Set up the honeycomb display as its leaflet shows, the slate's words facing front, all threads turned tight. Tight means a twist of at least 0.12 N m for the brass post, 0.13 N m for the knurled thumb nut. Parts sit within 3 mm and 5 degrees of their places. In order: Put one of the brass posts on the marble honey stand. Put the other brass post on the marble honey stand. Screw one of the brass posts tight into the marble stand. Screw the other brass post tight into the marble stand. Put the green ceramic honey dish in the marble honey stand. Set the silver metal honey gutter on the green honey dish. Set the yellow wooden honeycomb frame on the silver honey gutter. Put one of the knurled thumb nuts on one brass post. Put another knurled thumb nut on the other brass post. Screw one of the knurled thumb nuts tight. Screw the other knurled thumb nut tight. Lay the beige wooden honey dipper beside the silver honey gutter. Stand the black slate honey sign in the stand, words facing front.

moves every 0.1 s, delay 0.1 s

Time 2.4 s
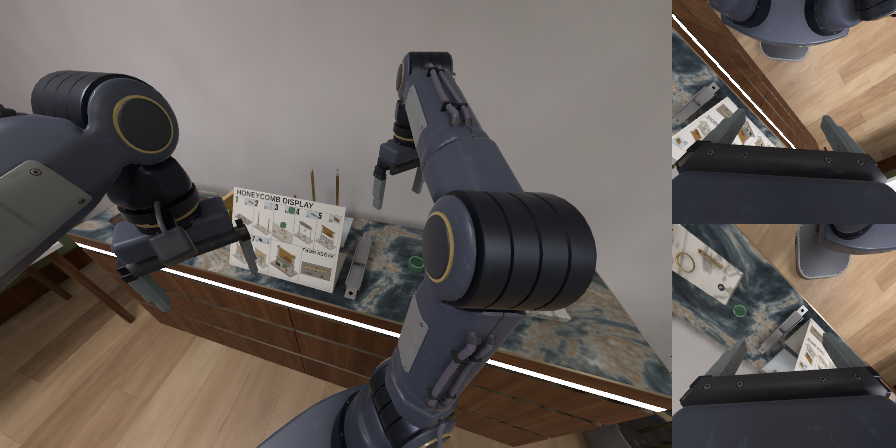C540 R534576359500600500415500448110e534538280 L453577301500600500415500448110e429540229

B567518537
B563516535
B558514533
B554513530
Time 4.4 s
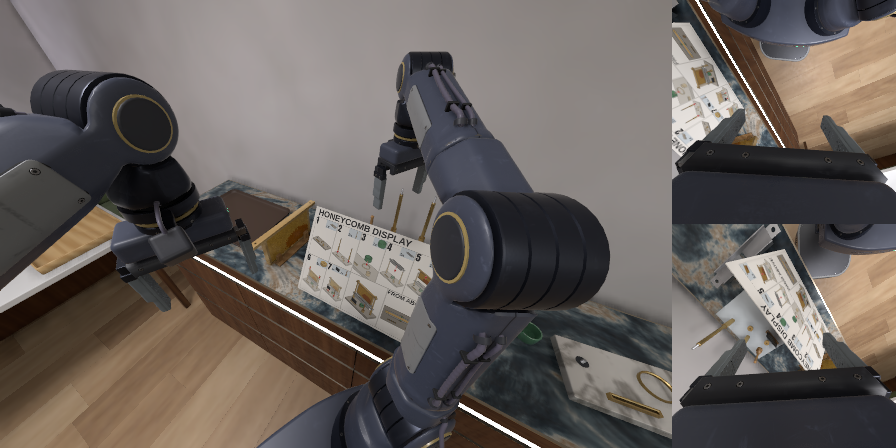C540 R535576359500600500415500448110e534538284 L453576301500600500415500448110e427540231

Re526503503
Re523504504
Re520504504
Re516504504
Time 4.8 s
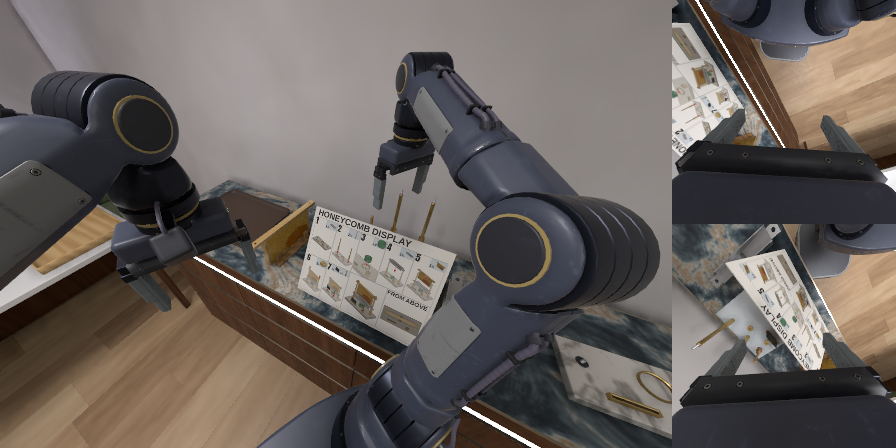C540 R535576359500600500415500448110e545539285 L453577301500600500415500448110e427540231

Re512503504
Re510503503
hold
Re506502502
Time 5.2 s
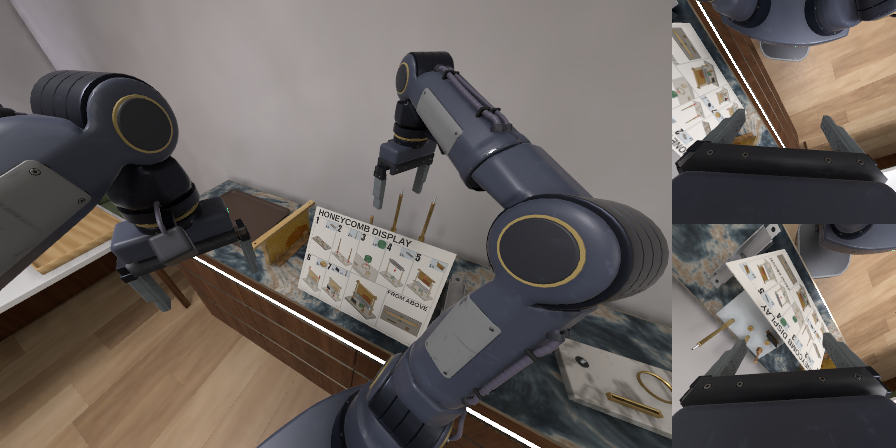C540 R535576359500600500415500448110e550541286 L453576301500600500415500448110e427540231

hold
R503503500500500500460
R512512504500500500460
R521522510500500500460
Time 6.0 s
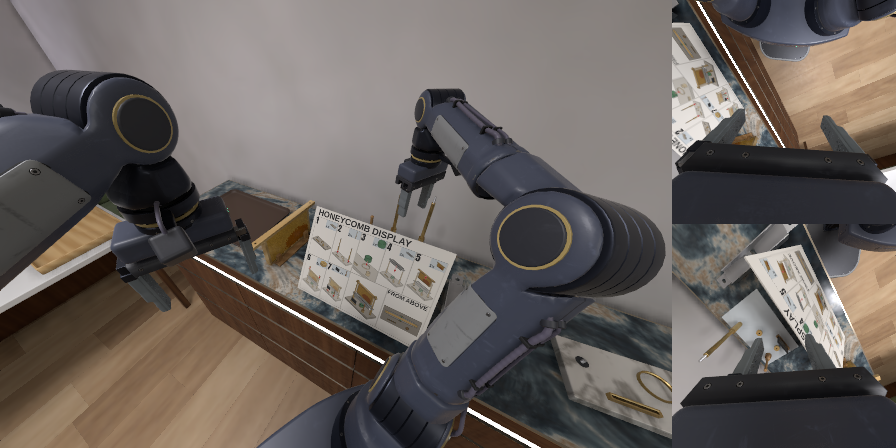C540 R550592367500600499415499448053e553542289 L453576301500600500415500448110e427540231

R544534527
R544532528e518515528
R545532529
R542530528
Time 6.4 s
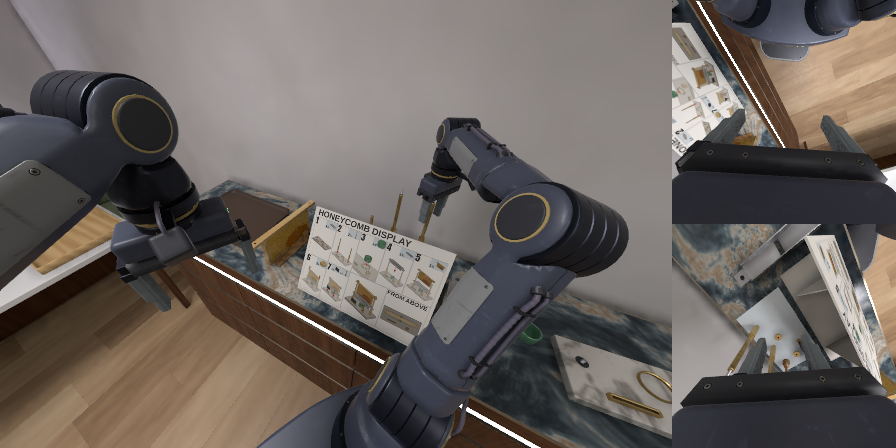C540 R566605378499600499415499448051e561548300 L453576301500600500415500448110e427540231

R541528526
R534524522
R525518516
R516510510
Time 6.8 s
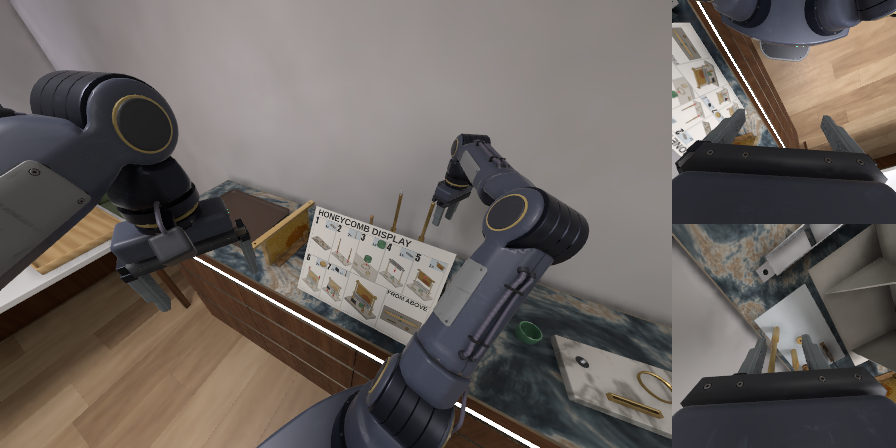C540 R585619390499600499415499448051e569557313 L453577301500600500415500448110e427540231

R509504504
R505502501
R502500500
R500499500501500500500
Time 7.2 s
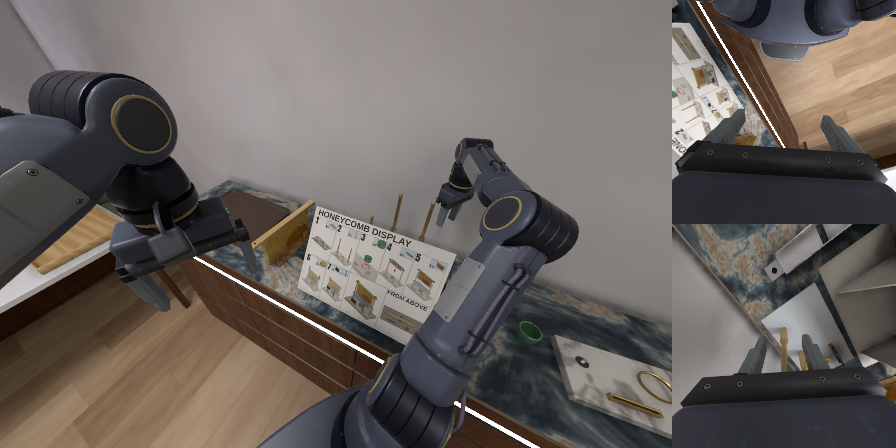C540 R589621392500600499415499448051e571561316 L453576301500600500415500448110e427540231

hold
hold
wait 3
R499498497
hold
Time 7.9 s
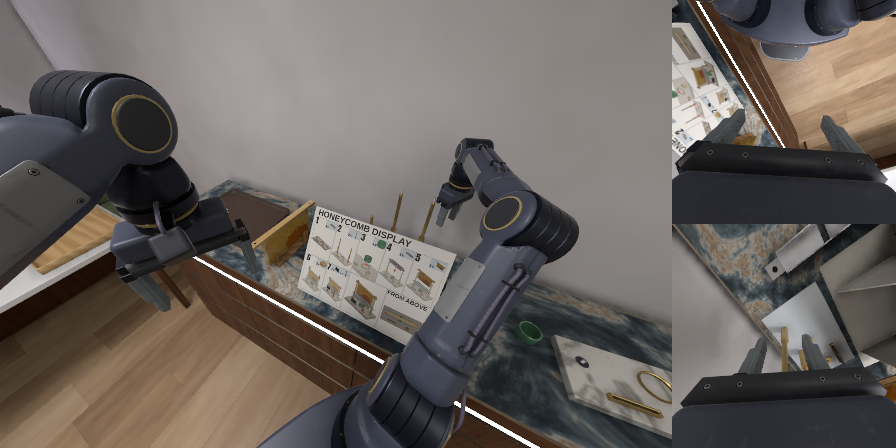C540 R589621393500600500415500448051e571561316 L453576301500600500415500448110e427540231

hold
hold
R496502507
R491504516
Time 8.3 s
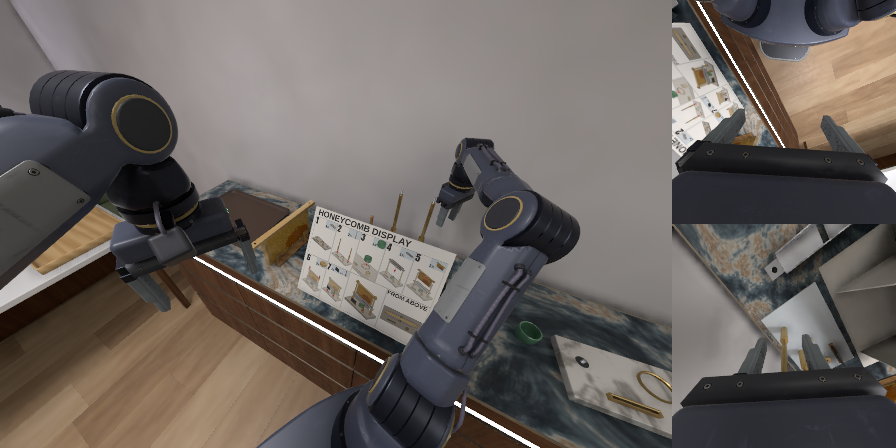C540 R588621392500600500415500448051e571560316 L453576301500600500415500448110e427540231

R487506523
R485505525
R486503521
R489501515
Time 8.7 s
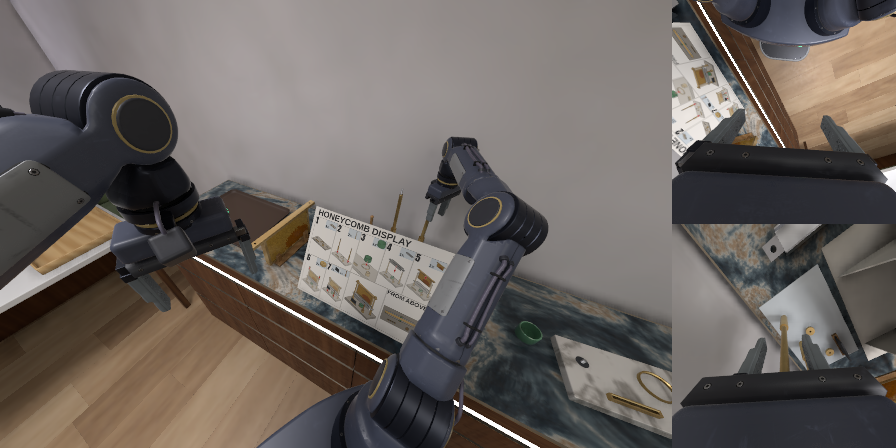C540 R583624403500600500415500448051e570566324 L453577301500600500415500448110e427540231

R494499508
R498499501
hold
hold
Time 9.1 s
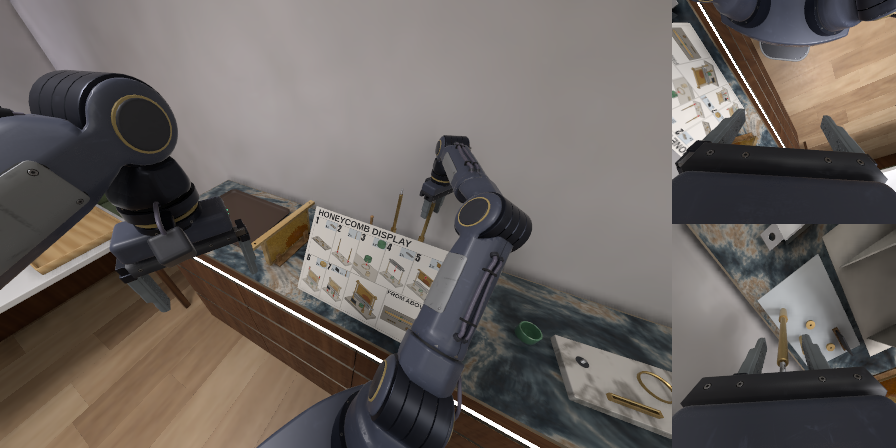C540 R581624406500600500415500448051e569569329 L453576301500600500415500448110e427540230

R500498499500500500460
R500499499500500500460
R499499498500500500460
R499499498500500500460
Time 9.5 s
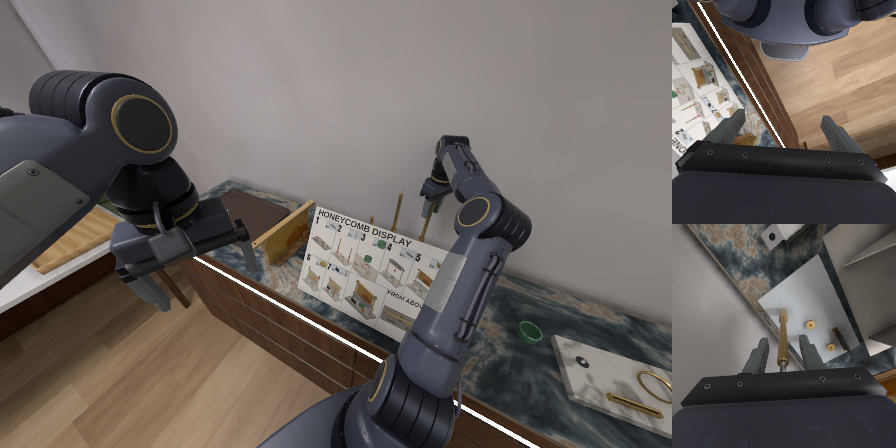C540 R581624406500600500415500448036e569570329 L453576301500600500415500448110e427540231

R500498498501500500471
hold
R499499498500500500500
R499499499
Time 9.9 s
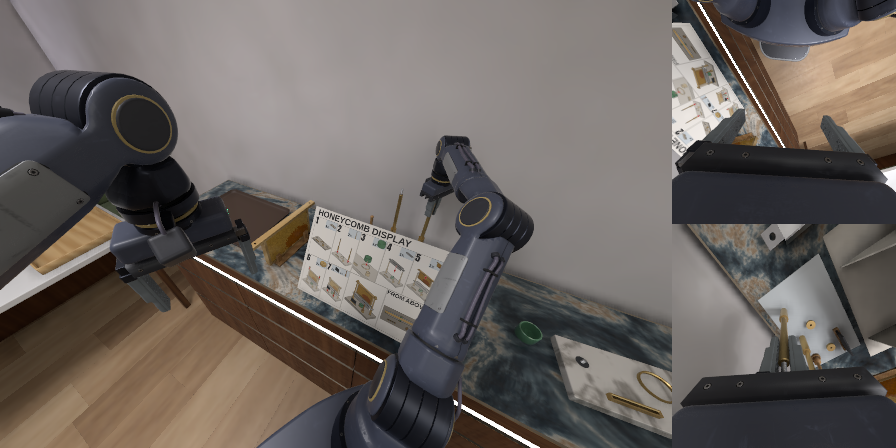C540 R581624406500600501415500448013e569569328 L453576301500600500415500448110e427540231

R499497499
R500489498
R500479496
R500473487
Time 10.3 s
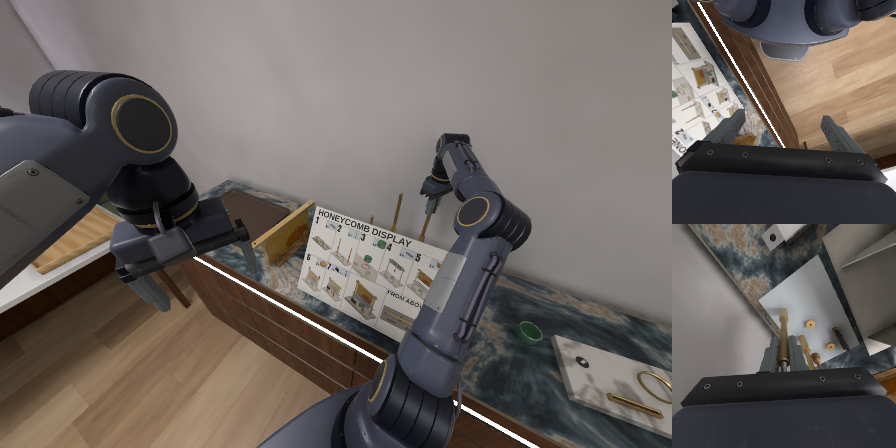C540 R581622406500600500415500448013e568569329 L453576301500600500415500448110e427540230

R502473475e503483479
R507477460e505473462
R511482448
R513486442
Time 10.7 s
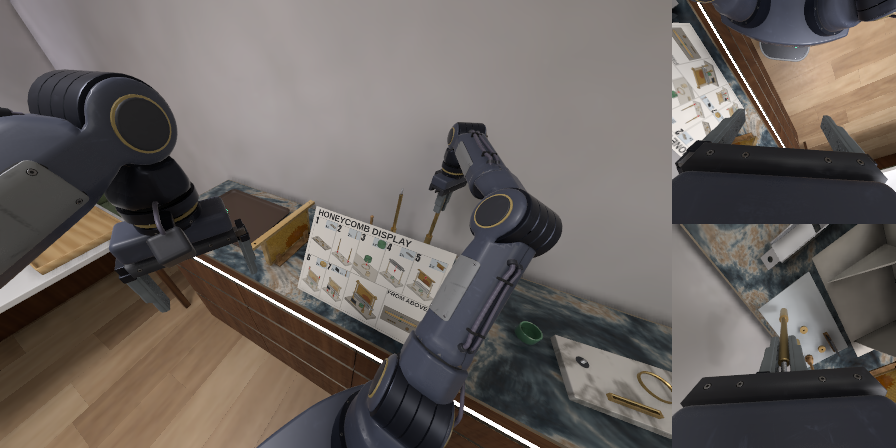C540 R583612394500600500415500448013e569562319 L453576301500600500415500448110e427540230

R515488440
R516489442
R518488442
R518487445
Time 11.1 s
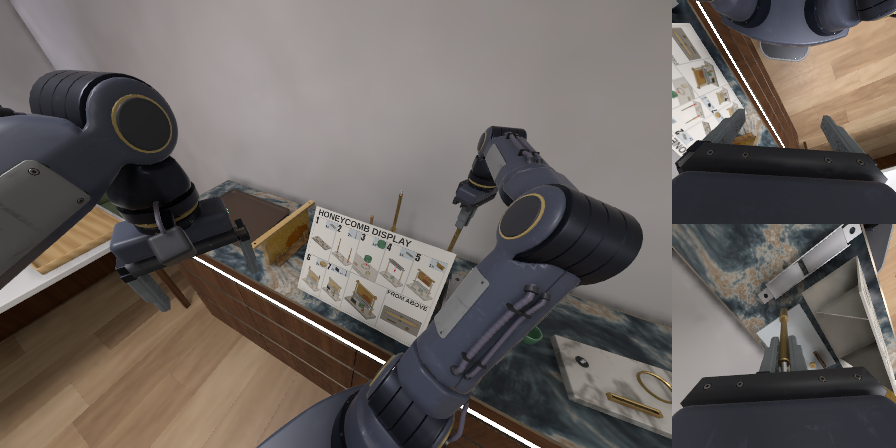C540 R589608370500600501415500448013e562548299 L453576301500600500415500448110e427540231

R517487451
R514489463
R510492474
R505495486
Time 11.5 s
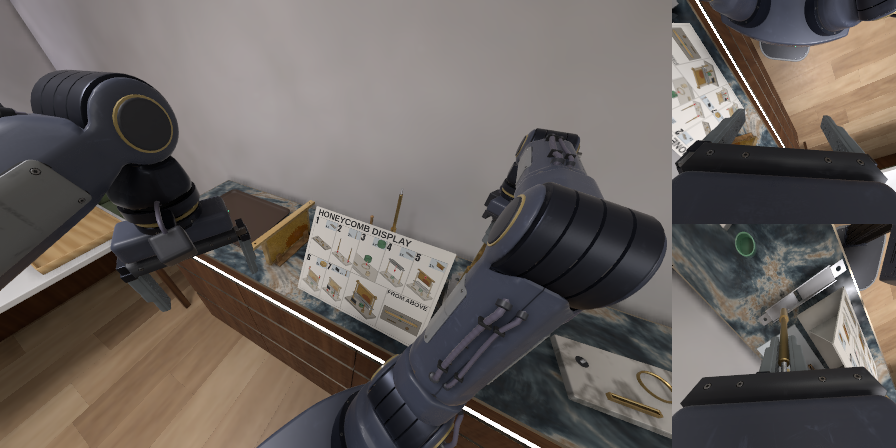C540 R596603352500600501415500448013e551541289 L453576301500600500415500448110e427540231

hold
hold
hold
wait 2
B500500497
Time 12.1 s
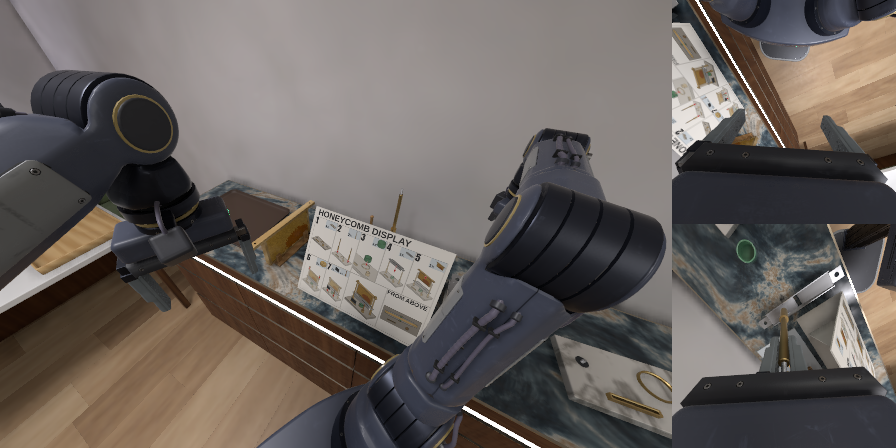C540 R597603350500600500415500448013e549541288 L453576301500600500415500448110e427540231

B500500493
B500501488
B500501482
B500501476
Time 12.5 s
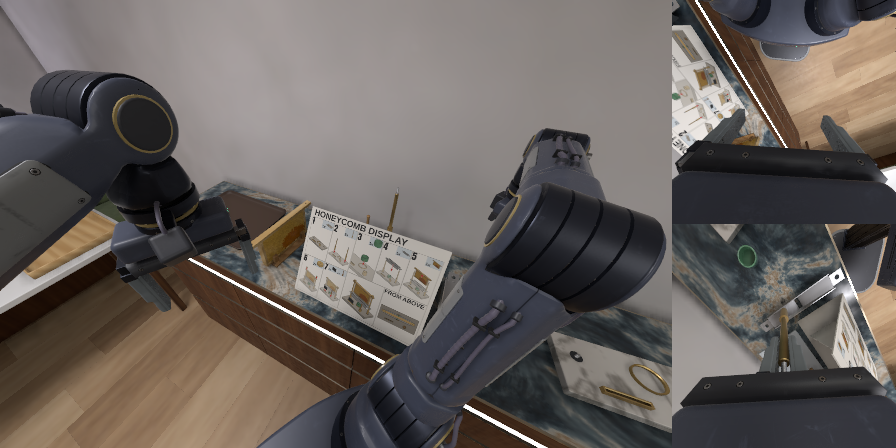C540 R597603350500600500415500448013e549541288 L453576301500600500415500448110e427540230

B500501471
B500502466
B500502461
B500502457
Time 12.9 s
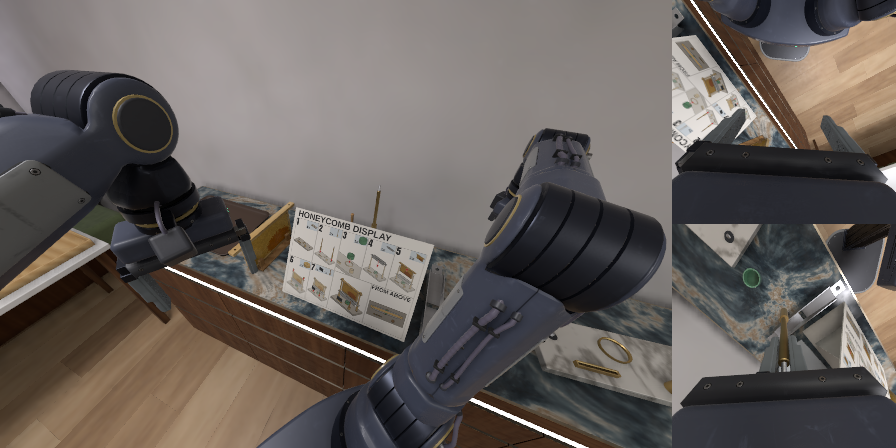C540 R597603350500600500415500448013e548541288 L453576301500600500415500448110e427540230

B500502452
B500503447
B500503443
B500503439
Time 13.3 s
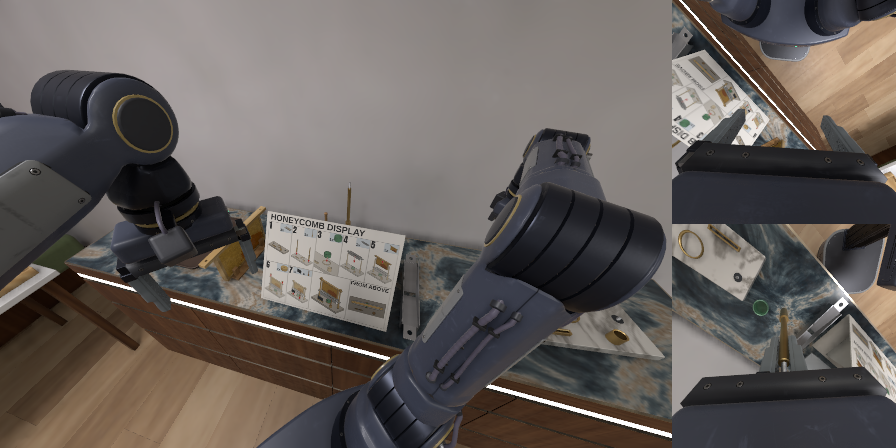C540 R597603350500600500415500448013e548541289 L453576301500600500415500448110e427540230

B500503434
B500504431
B500504428
B500504425
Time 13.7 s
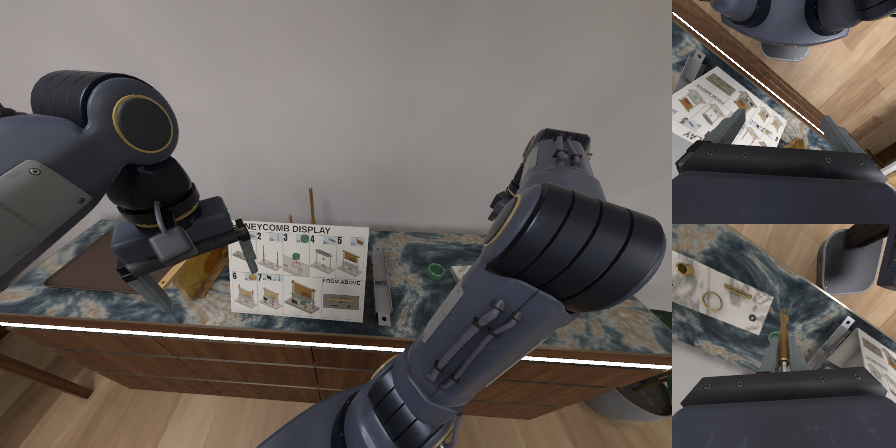C540 R597603350500600500415500448013e549541287 L453576301500600500415500448110e427540231

B501504422
B501504420
B500504418
B500504416
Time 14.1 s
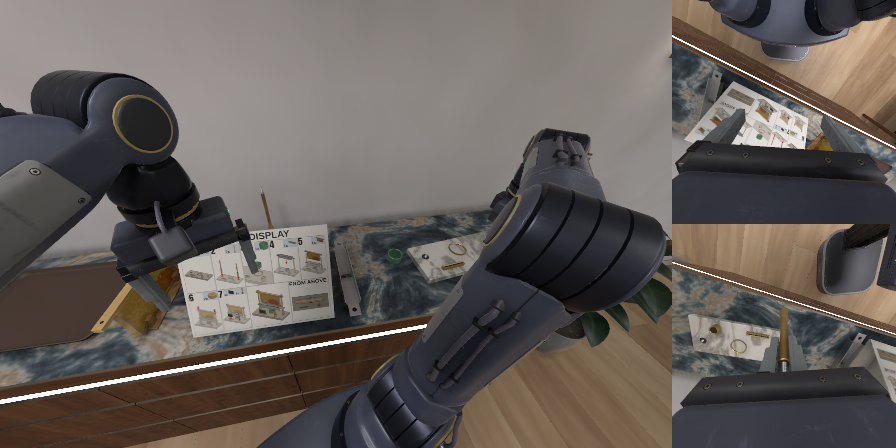C540 R597603350500600500415500448013e548541289 L453577301500600500415500448110e427540229

R500498498 B500504415
B500504413
B500504413
B500504413
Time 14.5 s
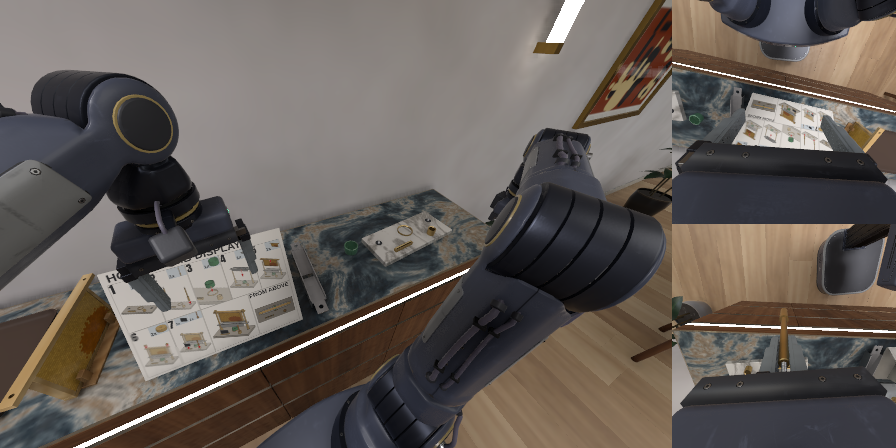C540 R597603350500600500415500448013e549541288 L453576301500600500415500448110e427540231

B500505413
B501505411
B501504412
B500504413
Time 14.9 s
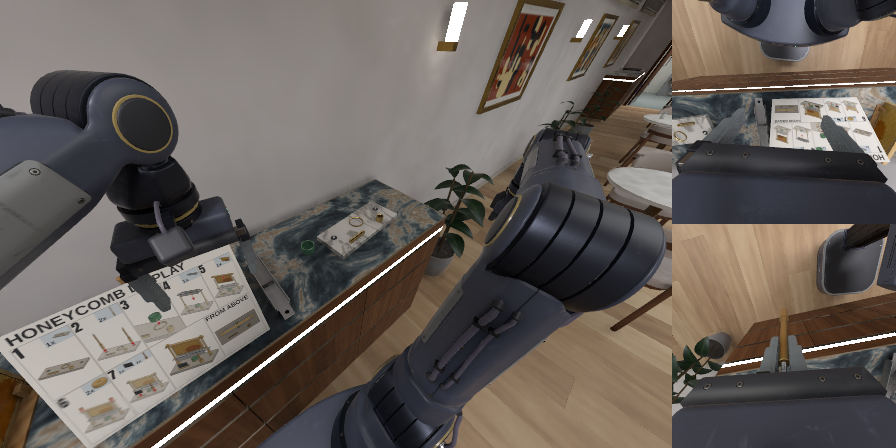C540 R597603350500600500415500448013e548541290 L453576301500600500415500448110e427540229

B500504414
B500504415
B500504416
B500504420
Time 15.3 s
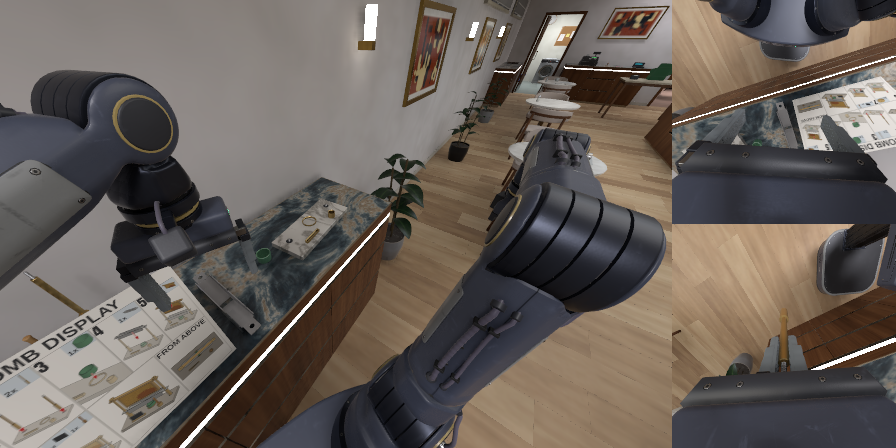C540 R597603350500600500415500448013e548541289 L453576301500600500415500448110e427540229

B500504423
B500504426
B500504427
B500504431
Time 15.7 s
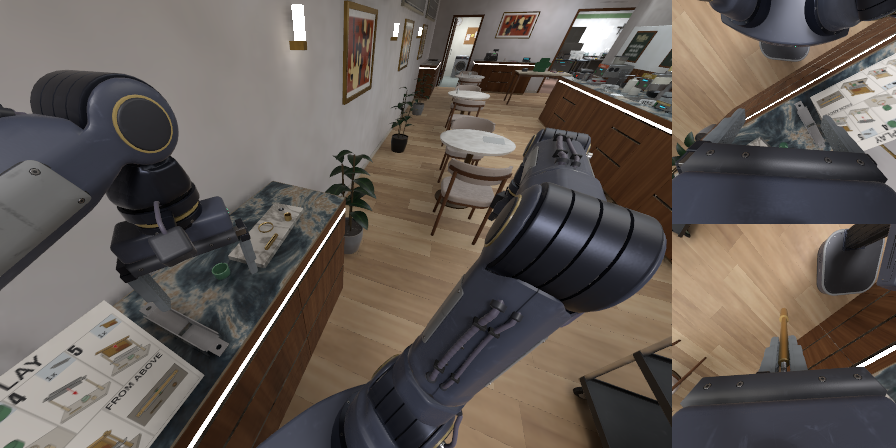C540 R597603350500600500415500448013e548541289 L453576301500600500415500448110e427540229

B500503434
B500503440
B501503444
B501503448
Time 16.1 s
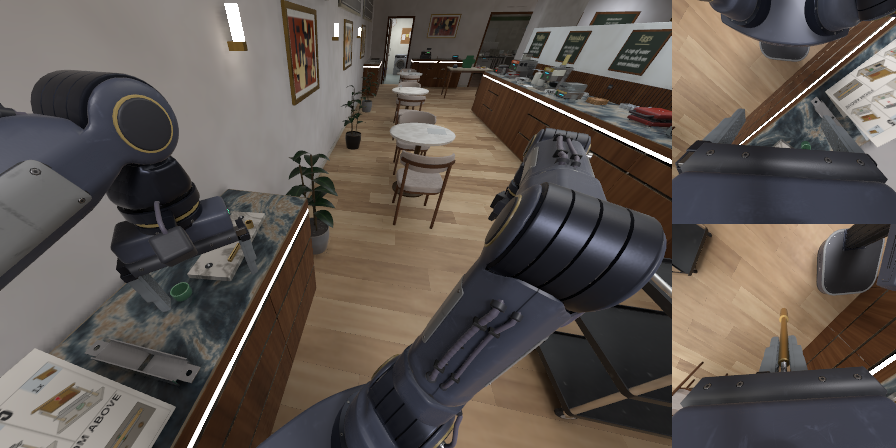C540 R597603350500600500415500448013e548541289 L453576301500600500415500448110e427540230

B500502452
B499502457
B500502461
B500502465
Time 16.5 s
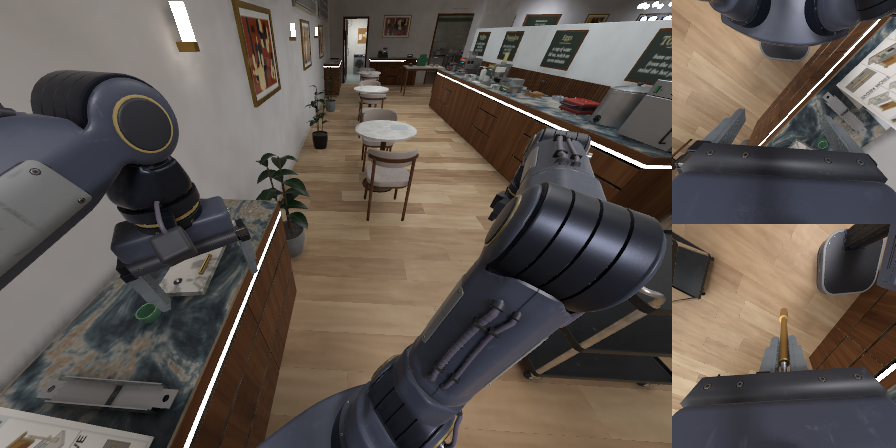C540 R597603350500600500415500448013e548541288 L453576301500600500415500448110e427540230

B500501471
B500501477
B500501483
B500501488
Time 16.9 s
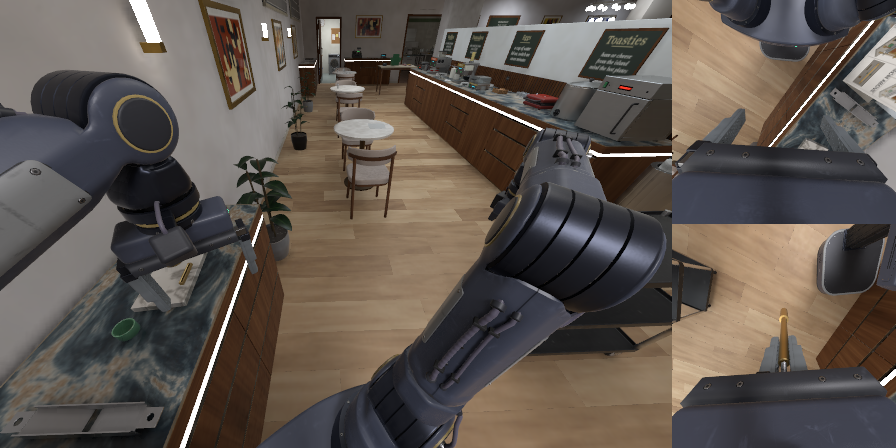C540 R597603350500600500415500448013e549541288 L453576301500600500415500448110e427540231

B500500493
hold
hold
hold
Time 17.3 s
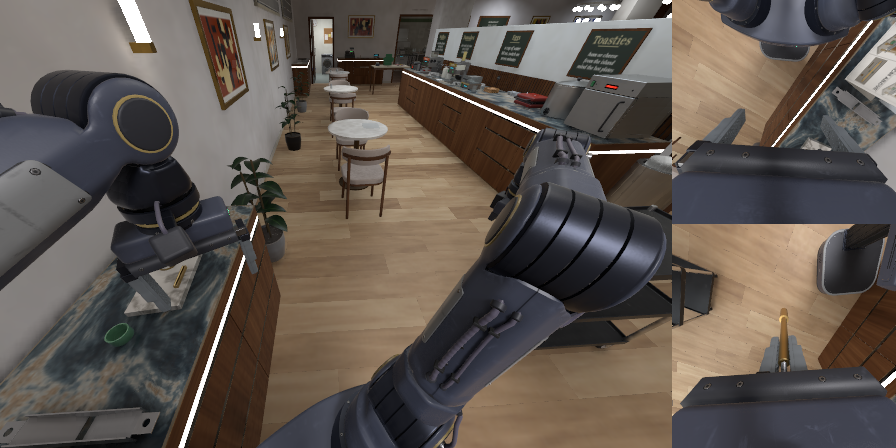C540 R597603350500600500415500448013e549541288 L453576301500600500415500448110e427540231

L488503490500497500460
L476507481500493500460
L461511471500489500460
L454512465500487500500
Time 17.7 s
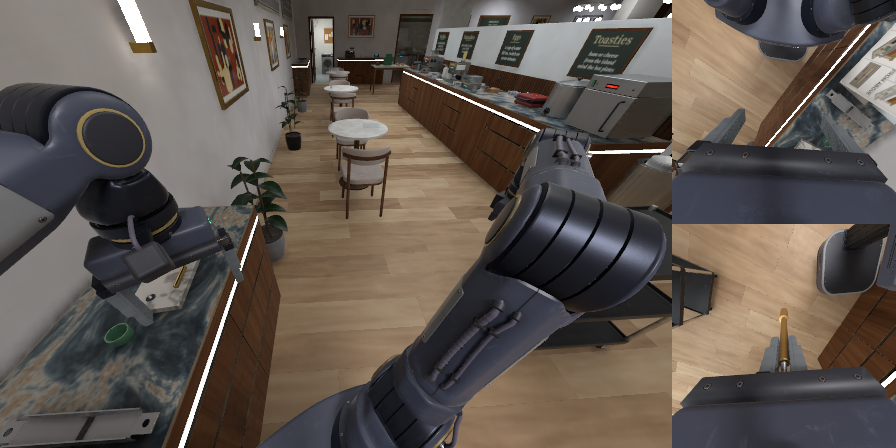C540 R597603350500600500415500448013e549541287 L446579296500600500419500442110e424540226

L449512462500486500500
L446512461500485500460
L445511462500486500467
L445510462500486501500
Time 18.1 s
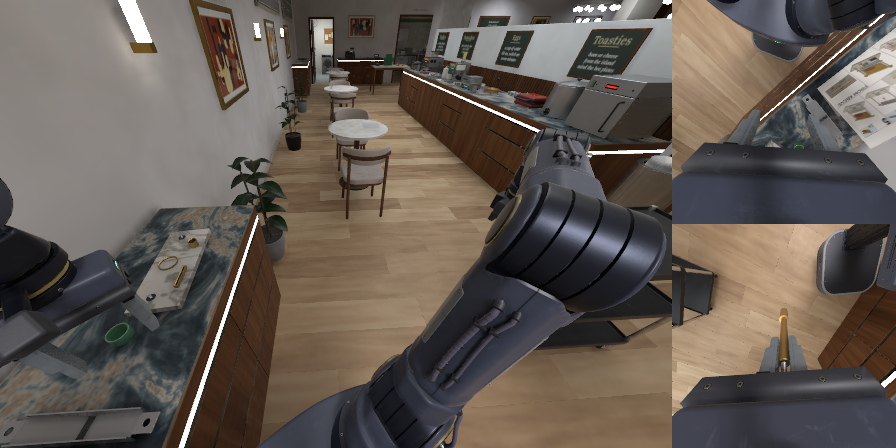C540 R597603350500600500415500448013e549541288 L427584283501600500431500428068e419543207

L445510462500485501500
L445509462500485500500
L444509462499486500500
L445510462499487501500
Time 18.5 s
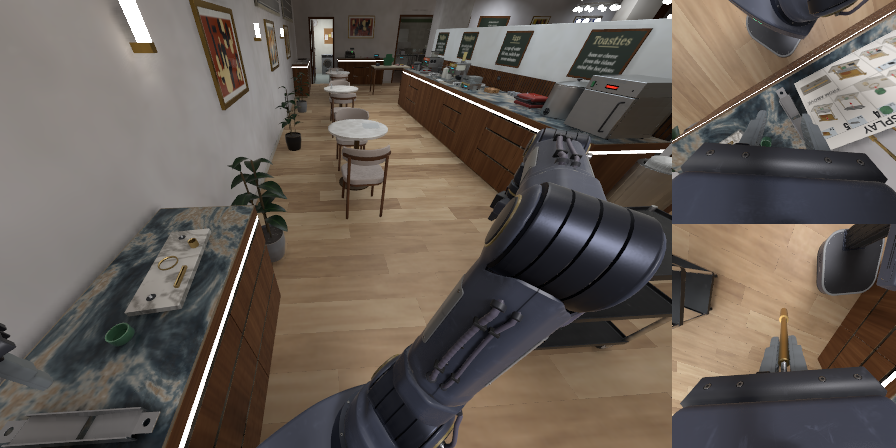C540 R597603350500600500415500448013e549541288 L401589265501600501450501413050e420547193

L445511463500487501500e505504489
L445512463500487501500e504501494
L445513462500487501500e504498501
L446514462499488501500e503495508
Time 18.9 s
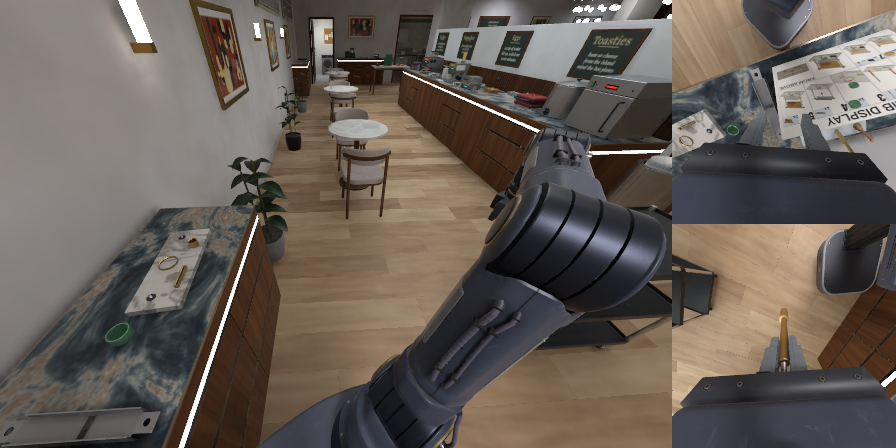C540 R597603350500600500415500448013e549541288 L377594250501600501468501405050e423549188

L446516462499488501500
L447518462500489501500
L448521462500490501500
L449522462500490501500
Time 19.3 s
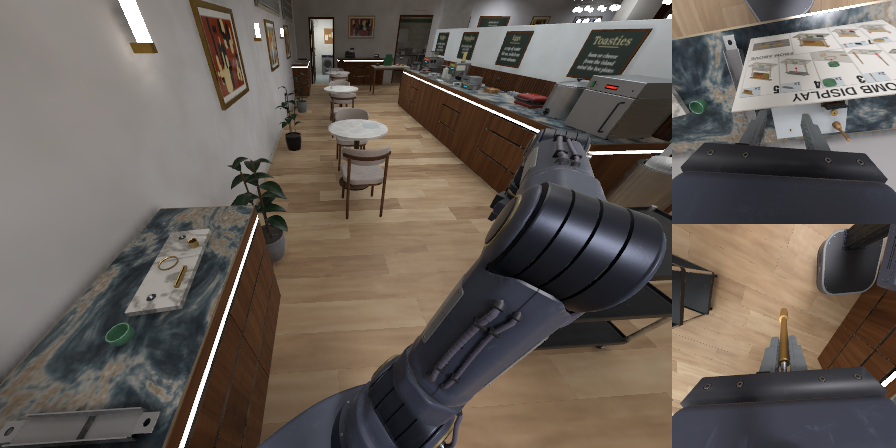C540 R597603350500600500415500448013e549541288 L355602233501600501485501401050e423546194

L450524462499490501500
L450526462499491501500
L453526464499493502500
L455527464499493502500
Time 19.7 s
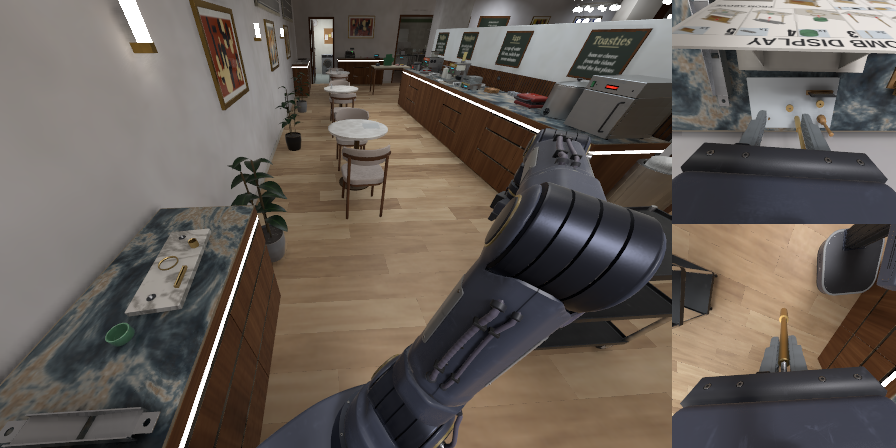C540 R597603350500600500415500448013e549541288 L337611220501600501497501400050e414543218

L465523471500495501500
L475517480500497501500
L485510489500498501500
L492505495
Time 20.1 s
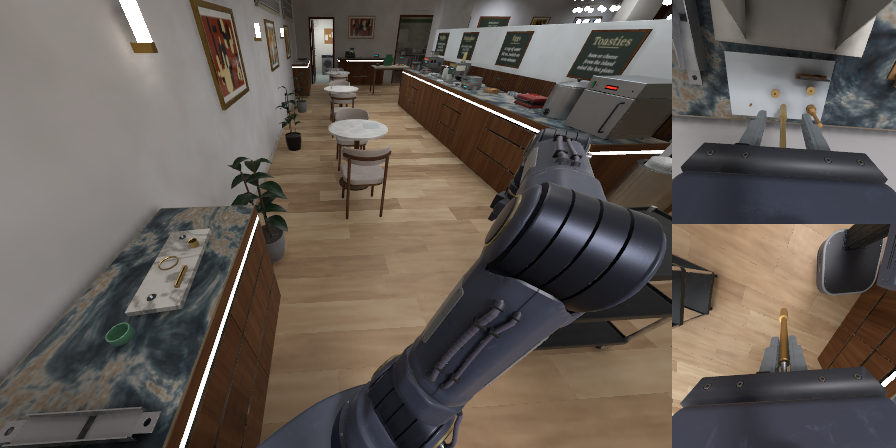C540 R597603350500600500415500448013e550541288 L322621206501600500505500400050e397552229

L497502498
L499501499
hold
hold
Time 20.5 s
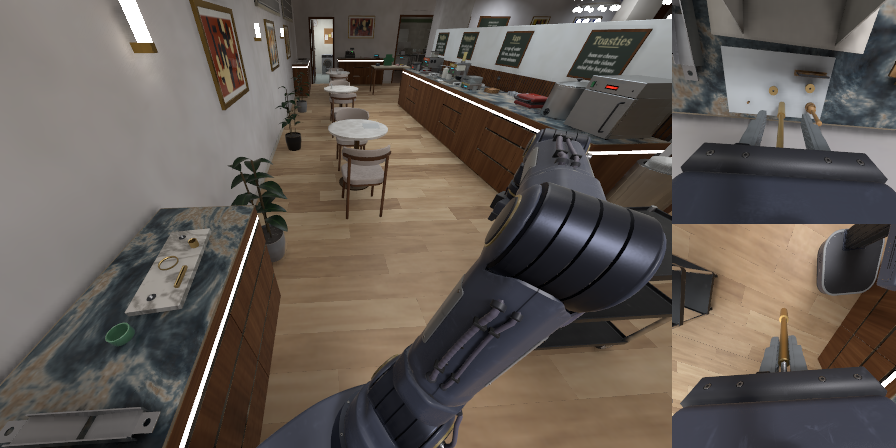C540 R597603350500600500415500448013e550541288 L320622206500600500506500400050e394554229

hold
L491502499
L482504499
L475505498
L473505498
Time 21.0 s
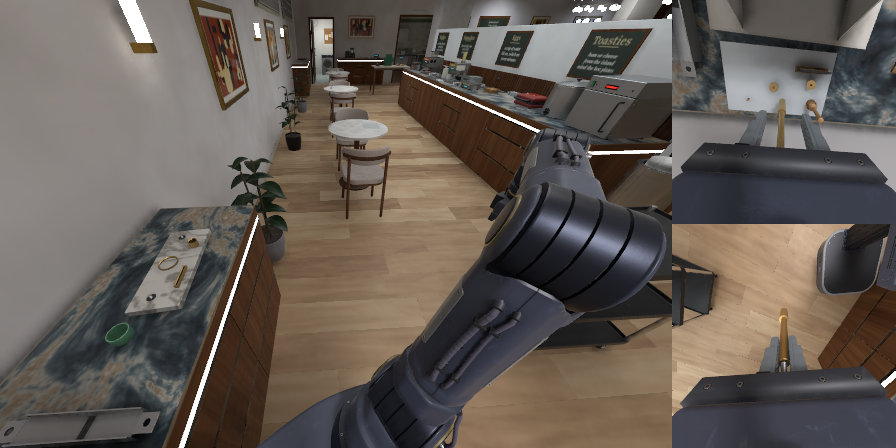C540 R597603350500600500415500448013e550541288 L317623206500600500506500400050e390558230

L476504498
L481502499
L490500499
hold
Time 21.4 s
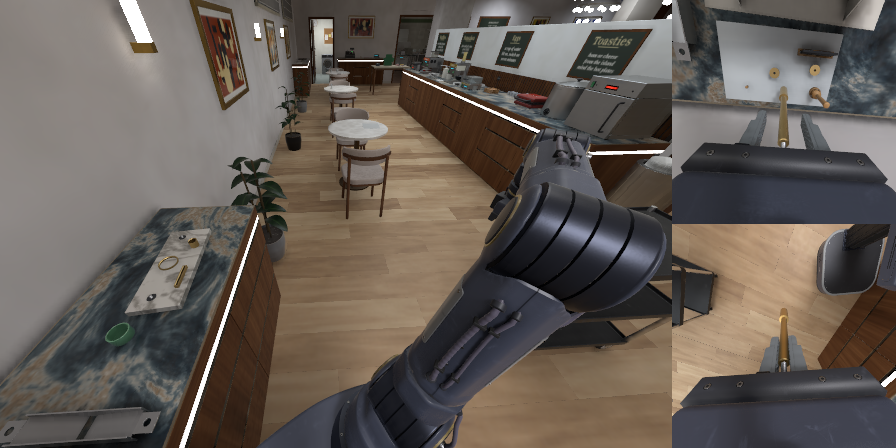C540 R597603350500600500415500448013e550541288 L307624205501600500506500400050e381567229

hold
hold
hold
L501499499
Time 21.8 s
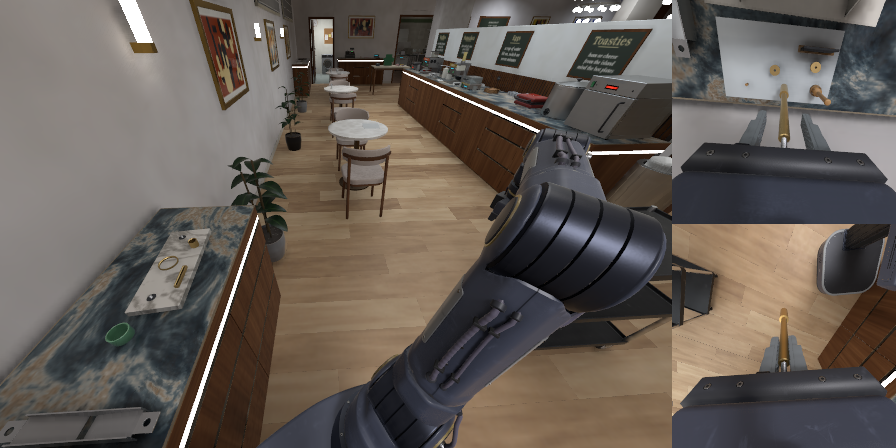C540 R597603350500600500415500448013e550541288 L306625205500600500506500400050e380568229

L501498499
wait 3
L501499499500500500460
L501499499500500500460
L501499499500500500460
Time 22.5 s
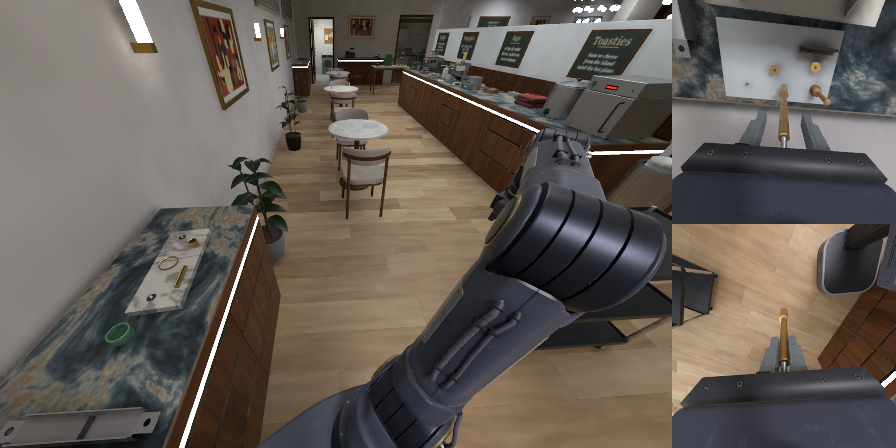C540 R597603350500600500415500448013e550541288 L306624205500600500506500400050e380568229

L501500499500500500460
L501500499500500500470
hold
hold
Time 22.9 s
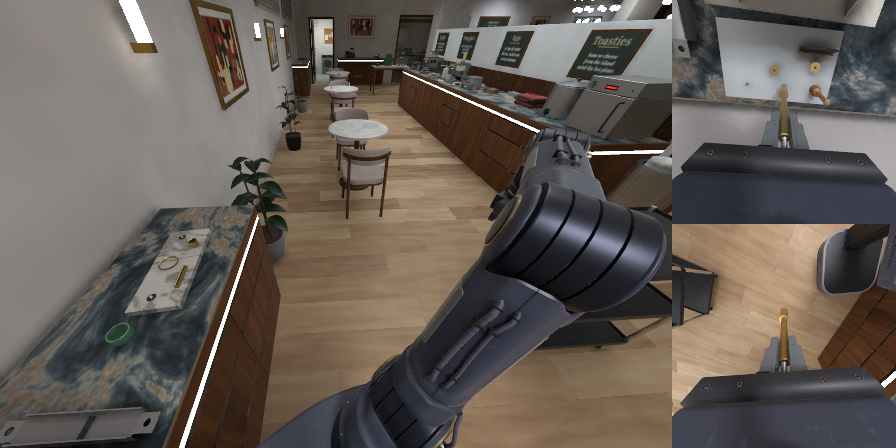C540 R597603350500600500415500448013e550541288 L306624205500600500506500400013e380568228

hold
R499499499500499500500 L501493499
R495499500500497500500 L501482500
R491500501500495500500 L503472506500496501500
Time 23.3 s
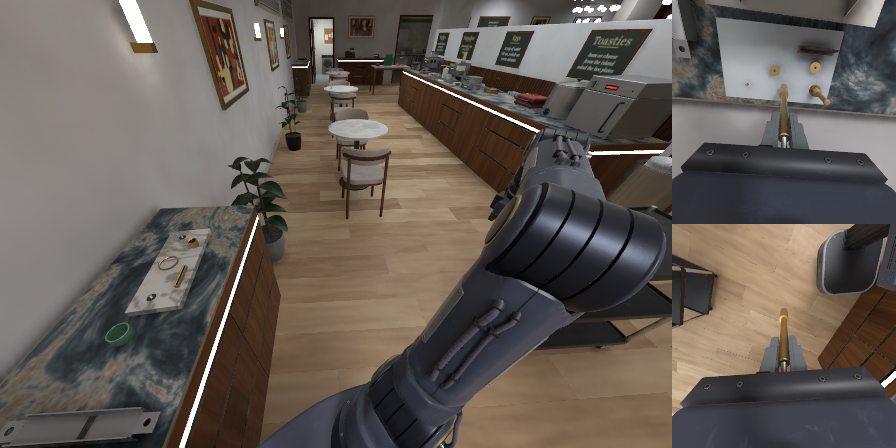C540 R597603350500600500415500447013e550541288 L306623205500600500506500400012e380568228

R488500502500493500500 L508465516500490501500
R486500502500491500500 L515462529500485500500
R483501502500490500500 L521461540500480500500
R480501503500489500500 L527466547501477500500
